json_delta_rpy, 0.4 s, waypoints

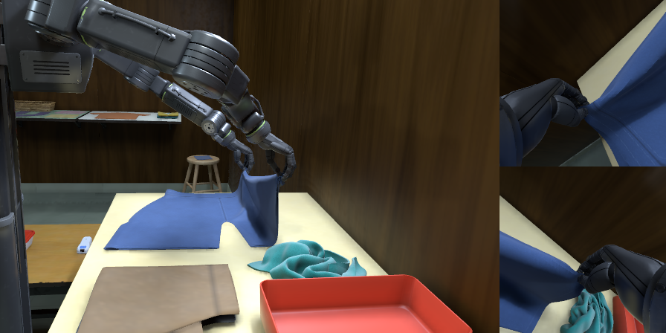R 570 -157 188, 9 -1 -100, 98 -19 9, 0, tips 11 41 101, 18 50 105, 4 51 105, -11 44 103, -23 46 92. L 625 274 94, 8 -2 -100, -98 18 -8, 0, tips 12 -42 101, 20 -51 106, 3 -51 106, -10 -44 102, -24 -46 92. Base. Camera 130 -1120 454, 34 91 -23, 94 -34 4

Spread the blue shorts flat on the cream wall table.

{"right": {"position": {"x": 0.8, "y": -0.1, "z": 0.1}, "rotation": {"roll": 0.0, "pitch": -0.1, "yaw": 0.0}, "thumb": {"thumb_x": 6.6, "thumb_y": 27.6, "thumb_z": -19.2}, "index": {"index_x": -1.7, "index_y": -21.4, "index_z": -10.2}, "middle": {"middle_x": 0.2, "middle_y": -12.7, "middle_z": -5.8}, "ring": {"ring_x": 0.1, "ring_y": -0.6, "ring_z": -0.2}, "little": {"little_x": 0.1, "little_y": 0.8, "little_z": 0.0}}, "left": {"position": {"x": 1.0, "y": 0.3, "z": -0.1}, "thumb": {"thumb_x": 6.1, "thumb_y": -26.8, "thumb_z": -18.8}, "index": {"index_x": -3.8, "index_y": 23.4, "index_z": -11.5}, "middle": {"middle_x": 0.9, "middle_y": 12.4, "middle_z": -5.9}, "ring": {"ring_x": 0.0, "ring_y": -0.4, "ring_z": 0.0}, "little": {"little_x": 0.1, "little_y": -0.4, "little_z": 0.0}}, "base": {"forward": -2.5, "left": 0.4, "turn_left": 0.0}}
